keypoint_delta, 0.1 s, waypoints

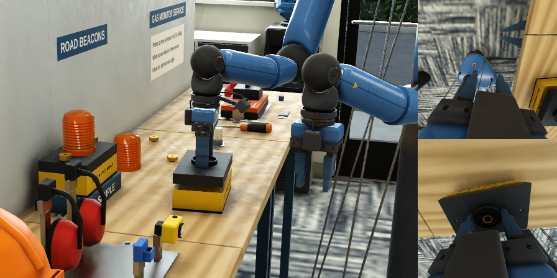R 3 476 1537, 0 100 0, 14 0 99, 61. L 223 454 1317, 0 100 0, -91 0 41, 43. Base. Camera 1426, 1 27 96, 100 -3 0

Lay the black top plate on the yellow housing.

R500511500502501508499501492 L500501500 B500499500
